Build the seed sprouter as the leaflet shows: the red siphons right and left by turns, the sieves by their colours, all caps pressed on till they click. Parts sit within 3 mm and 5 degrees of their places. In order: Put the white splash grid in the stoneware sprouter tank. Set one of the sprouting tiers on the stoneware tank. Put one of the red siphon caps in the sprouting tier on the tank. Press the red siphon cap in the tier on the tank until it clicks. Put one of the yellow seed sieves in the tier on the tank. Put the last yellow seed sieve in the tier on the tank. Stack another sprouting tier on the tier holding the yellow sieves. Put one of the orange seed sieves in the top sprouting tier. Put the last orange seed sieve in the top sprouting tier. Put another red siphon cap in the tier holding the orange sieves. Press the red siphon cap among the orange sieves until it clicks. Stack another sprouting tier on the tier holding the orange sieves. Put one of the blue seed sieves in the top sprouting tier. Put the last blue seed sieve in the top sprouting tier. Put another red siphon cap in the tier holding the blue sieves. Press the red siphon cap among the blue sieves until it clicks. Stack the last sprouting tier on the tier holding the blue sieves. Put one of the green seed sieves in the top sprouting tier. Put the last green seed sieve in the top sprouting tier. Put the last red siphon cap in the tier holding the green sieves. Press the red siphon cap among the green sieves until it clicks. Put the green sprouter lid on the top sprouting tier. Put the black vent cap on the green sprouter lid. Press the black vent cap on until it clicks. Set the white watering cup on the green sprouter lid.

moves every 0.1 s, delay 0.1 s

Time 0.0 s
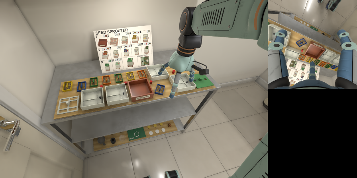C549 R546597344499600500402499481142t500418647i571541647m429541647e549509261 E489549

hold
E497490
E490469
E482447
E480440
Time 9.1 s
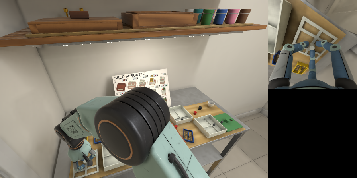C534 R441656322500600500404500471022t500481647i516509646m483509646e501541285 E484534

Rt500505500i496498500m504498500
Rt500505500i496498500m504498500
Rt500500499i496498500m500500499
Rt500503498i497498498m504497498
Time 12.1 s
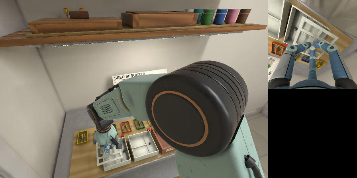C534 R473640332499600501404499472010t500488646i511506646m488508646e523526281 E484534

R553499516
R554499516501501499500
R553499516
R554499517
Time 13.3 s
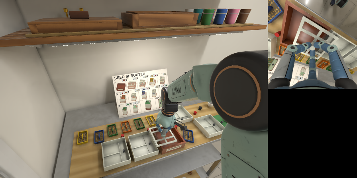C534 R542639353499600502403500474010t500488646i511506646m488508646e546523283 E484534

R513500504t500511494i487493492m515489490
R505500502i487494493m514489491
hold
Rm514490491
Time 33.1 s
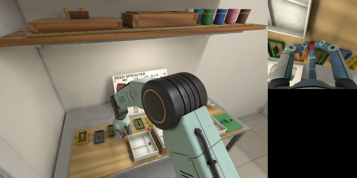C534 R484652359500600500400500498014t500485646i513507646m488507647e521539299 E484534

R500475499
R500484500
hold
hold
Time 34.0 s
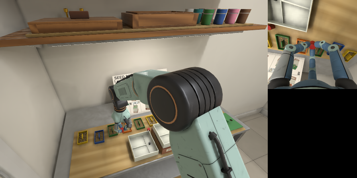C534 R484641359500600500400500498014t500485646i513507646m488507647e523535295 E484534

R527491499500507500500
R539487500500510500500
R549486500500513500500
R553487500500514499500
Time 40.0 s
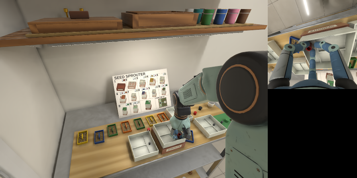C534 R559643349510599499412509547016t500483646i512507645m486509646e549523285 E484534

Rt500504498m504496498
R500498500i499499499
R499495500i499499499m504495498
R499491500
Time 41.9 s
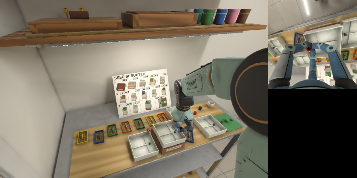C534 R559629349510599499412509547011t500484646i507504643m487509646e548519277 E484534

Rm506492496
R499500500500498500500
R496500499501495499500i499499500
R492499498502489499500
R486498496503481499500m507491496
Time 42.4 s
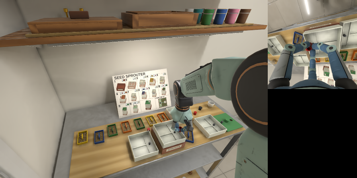C534 R558629349511599501410510542010t500484646i506504642m487509646e548519276 E484534

R481498495504474497500t500507497
R479498494505471496500
R477499494505469495500
R477500495504468494500
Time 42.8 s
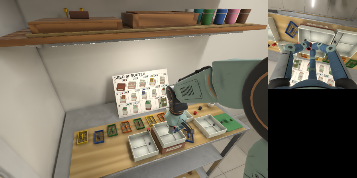C534 R551628348513599511401512511009t500484646i505503643m487509646e546517270 E484534

R477501495504468493500
R477503494504468492500
R478503494504470491500
R477504494503470490500
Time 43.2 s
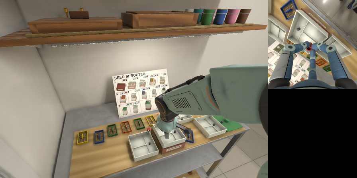C534 R540629345516595525412525460009t500484646i505503643m487509646e545515264 E484534

R477505495503470489500
R477507495504470488500
R477507494503470487500
R477507494503471486500
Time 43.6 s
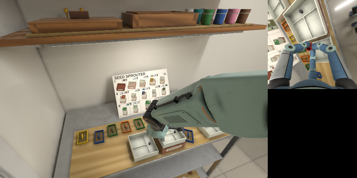C534 R530631343518591538444541428009t500484646i505503643m487509646e544514262 E484534

R478507495503472486500i500500499m506490495
R477507494503472484500
R477507494503472483500
R477507495503473482500
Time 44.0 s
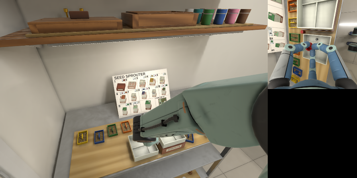C534 R520634341520584550490552415009t500484646i505503642m487508646e542515264 E484534

R478506495502474482500
R477507494502474480500
R477507494502475479500
R477507495502475479500
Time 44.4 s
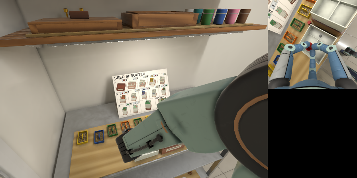C534 R511636339521578559532552421009t500484646i505503642m487508646e535517267 E484534

R478507495502476479500
R478507494502477478500
R477507495502478477500
R477507495502479476500
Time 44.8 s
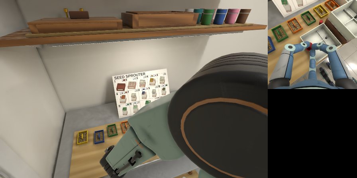C534 R500639337522568570576533444009t500484646i505503642m487508646e526521271 E484534

R477507494502480474500
R478507495502481474500
R478507495501481474500
R478507495501482473500
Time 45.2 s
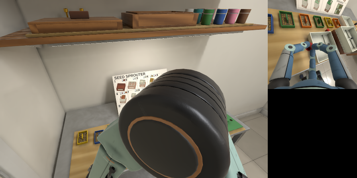C534 R490642335524557579596499472009t500484646i505503642m487508646e513527274 E484534

R479507495502484474500
R480508495502485475500
R484512496501489480500
R491519498500494488500
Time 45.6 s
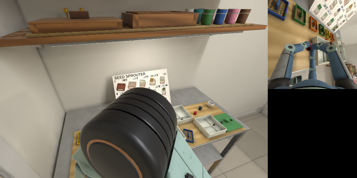C534 R482645333524546586592462494009t500484646i505503642m487508646e501535275 E484534

R496521499500497494500
R498517500
R500513500
R501510500
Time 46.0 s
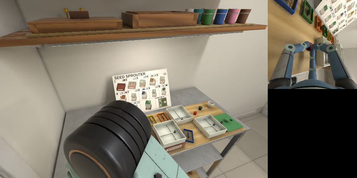C534 R480653333525544587589455497009t500484646i505503642m487508646e493543277 E484534

R500506500t500503499m503495498
Rt500499500m501500500
Rt500498500i502501500m498501500
Rt500496500i504502501m496502500
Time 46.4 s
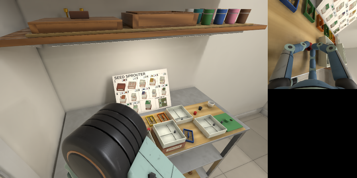C534 R480655333525544586589455497011t500482647i505503642m486509647e491545277 E484534

Rt500493500i510506502m492503500
Rt500493500i512507503m493503500
Rt500496500i511506503
Ri507504503m498501500
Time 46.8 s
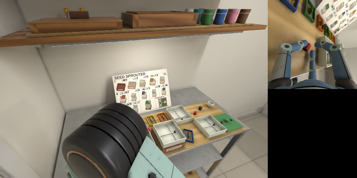C534 R480655333525544586589455497028t500475647i515509644m479512647e491545277 E484534

Ri504503502
R500501500i503502501
hold
R500500500
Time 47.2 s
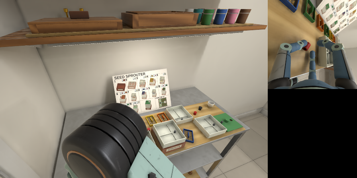C534 R480655333525544586589455497034t500475647i521512646m478513647e491545277 E484534

R500498498
R499495495
R498493493
R498491491
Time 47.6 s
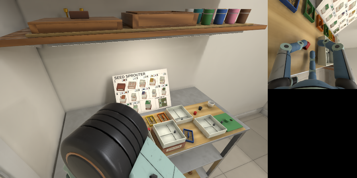C534 R479654332524544587589455498034t500475647i522513646m478513647e491544277 E484534

R497488491
R497486491
R498483492
R498478493
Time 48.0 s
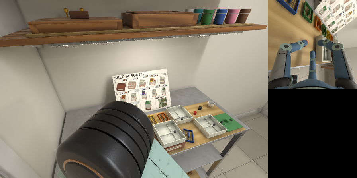C534 R478648328525544586589455497034t500475647i522513646m478513647e493540273 E484534

R499479494
R499485496
R499491498
R499496499
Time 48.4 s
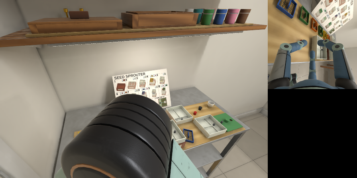C534 R478641325525544586589455498034t500475647i522513646m478513647e498534270 E484534

hold
hold
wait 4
R500500501500501503500t500502499i498499499m502498499
R500500501501504508500t500505498i494496498m507496497
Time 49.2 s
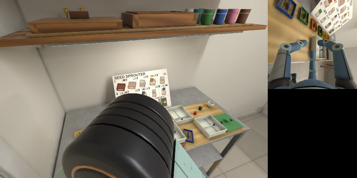C534 R478640325525544586589455497034t500475647i522513646m478513647e499534269 E484534

R501500501501508515500t500501500i499499500m502499500
R501500501501511521500t500503499i496498499m504498499
R501499501501513526500t500500501i501501501m498501501
R500499501502516529500t500501500i498499500m502499500
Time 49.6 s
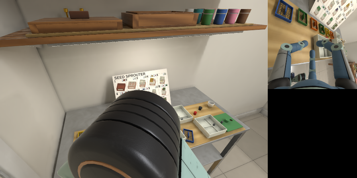C534 R478640326524548585596475487027t500477646i519511645m482510645e501532269 E484534

R500499502502517529500t500498501i502501501m498501501
R500499502501518528500t500502499i497498499m503498499
R501500502501519528500t500500501i502501501m498501501
R501500502501519528500
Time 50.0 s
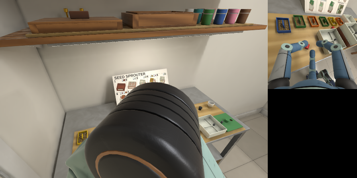C534 R478640326523556580591517462026t500478646i518510646m482510646e506529269 E484534

R501499502501519528500t500499501i502501501
R501499501501520527500
R500500501501520526500
R500500502501521526500
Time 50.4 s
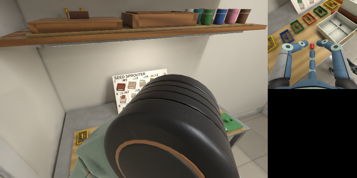C534 R478640327521563575562550440028t500478647i519511646m481511647e510527269 E484534

R501499502500522525500
R501499502500523524500
R500500502500523524500
R500500502500524524500
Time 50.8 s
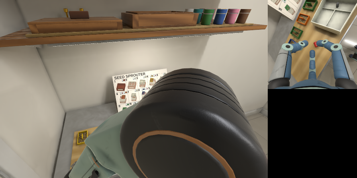C534 R478640327519570569517567428028t500478647i519511646m481511647e514525270 E484534

R501499502500524523500
R501500502500525523500
R501500501499525522500
R501499501499526522500
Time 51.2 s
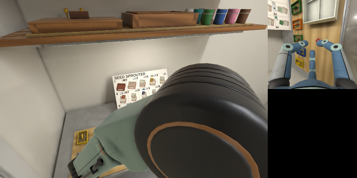C534 R478640328517576562467564431028t500478647i519511646m481511647e517524270 E484534

R501499502499526521500
R500500502499526520500
R500500502499526520500
R501500502499527520500
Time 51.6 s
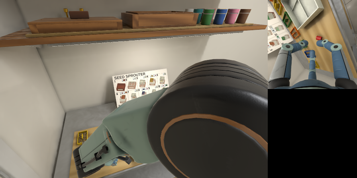C534 R479640328515582555425546452028t500478647i519511646m481511647e520522270 E484534

R501500502498528519500
R501500502498528517500
R501500502498529517500
R500500502498528517500
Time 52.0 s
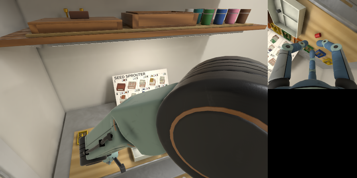C534 R479640329513587547403520490028t500478647i519511646m481511647e522522271 E484534

R501499502498529516500
R501499502497529515500
R500500502497530515500
R501500502497530514500
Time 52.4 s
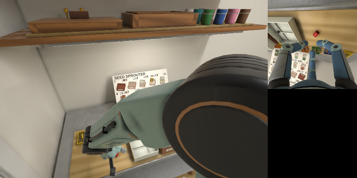C534 R479640330510591539406496533028t500478647i519511646m481511647e524521272 E484534

R501500502497530513500
R501500502497531513500
R501500501496531512500
R501500502496531511500
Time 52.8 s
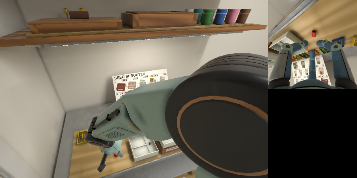C534 R479640330507595531433482572028t500478647i519511646m481511647e525522273 E484534

R500500502496531510500
R501500502496531509500
R501500502496532509500
R500500502496532509500
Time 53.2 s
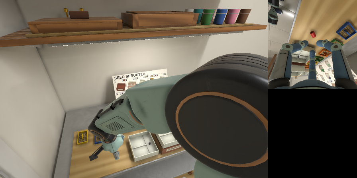C534 R479640331505597522476480595028t500478647i519511646m481511647e526522274 E484534

R501500502495533508500
R501500502495532507500
R501500502495533506500
R501500502495532505500
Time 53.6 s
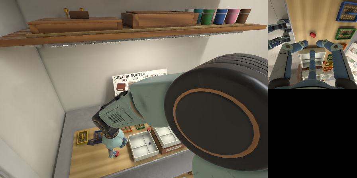C534 R479640331503599515521485597028t500478647i519511646m481511647e526523276 E484534

R501500502494532505500
R501500502494532504500
R500500502494533503500
R500501502494533503500
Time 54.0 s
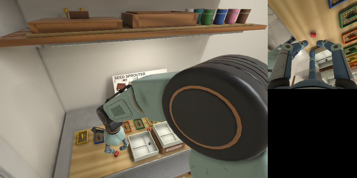C534 R480640332500600504569497572028t500478647i519511646m481511647e526524279 E484534

R501501501494530502500
R501500501495526501500
R501500501496519500500
R500500501498512500500
